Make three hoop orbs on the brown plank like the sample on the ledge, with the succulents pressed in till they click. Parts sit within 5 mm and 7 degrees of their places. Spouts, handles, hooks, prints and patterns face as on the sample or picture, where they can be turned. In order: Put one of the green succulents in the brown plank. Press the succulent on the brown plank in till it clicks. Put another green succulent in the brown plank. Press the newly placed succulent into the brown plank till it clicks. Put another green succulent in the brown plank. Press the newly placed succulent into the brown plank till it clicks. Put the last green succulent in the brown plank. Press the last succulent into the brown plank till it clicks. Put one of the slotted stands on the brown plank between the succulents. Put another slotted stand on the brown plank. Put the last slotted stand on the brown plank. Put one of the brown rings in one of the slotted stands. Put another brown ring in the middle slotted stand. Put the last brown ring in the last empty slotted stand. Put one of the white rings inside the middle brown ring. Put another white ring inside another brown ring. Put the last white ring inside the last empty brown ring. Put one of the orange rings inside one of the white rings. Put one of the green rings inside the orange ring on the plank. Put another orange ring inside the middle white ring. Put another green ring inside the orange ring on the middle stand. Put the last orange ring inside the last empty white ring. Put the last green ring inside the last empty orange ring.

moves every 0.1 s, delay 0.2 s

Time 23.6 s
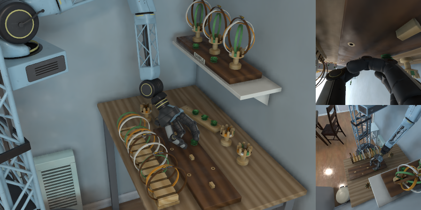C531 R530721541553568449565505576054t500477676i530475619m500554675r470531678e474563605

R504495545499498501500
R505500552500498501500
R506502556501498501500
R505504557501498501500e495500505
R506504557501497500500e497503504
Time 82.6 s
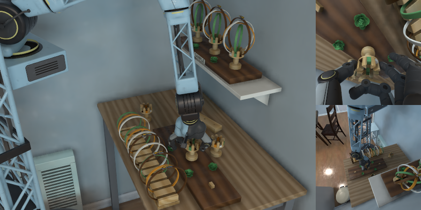C531 R534713525511593535408497538056t500459676i530566678m500538680r470475619e498538520

R500501500
hold
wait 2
Rt500485500m500508500
Rt500483501m500509501
Rt500482501m500510501
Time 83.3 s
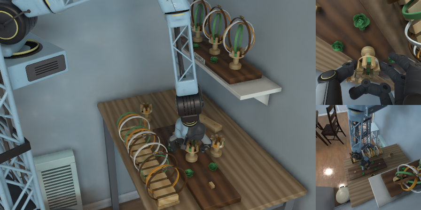C531 R534715525511593535408497538056t500459676i530566678m500538680r470475619e499539520

Rt500490499m500506499
Rt500500499m500502498
Rt500504499
Rt500505500m500499499
Rm500499499
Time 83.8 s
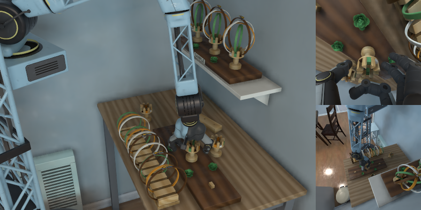C531 R534715525511593535408497538081t500444676i530566678m500548679r470475619e499539520

hold
hold
Rt500501500
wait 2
R499494499
R499488497
R499481495
R498477494
R500475495500501500500
